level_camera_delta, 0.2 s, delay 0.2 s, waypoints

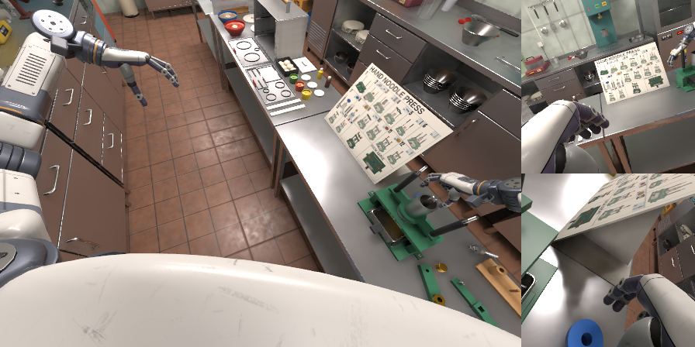R 638 664 325, 0 100 0, -25 0 97, 73, tips 15 3 124, 24 91 125, 6 91 125, -10 40 66, -22 39 60. L -290 359 500, 39 90 -21, -84 26 -47, 90, tips 15 6 124, 20 -99 125, 4 -99 125, -12 -99 121, -28 -99 105. Base. Head 9 58. Camera 1502, 0 85 53, 100 0 0

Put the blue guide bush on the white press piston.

R500544500500500500501t500500500i500500500m500500500r500500500l500500500 L500501500500499501501t500500500i500499500m500501500l500501500 B500500500 E500500
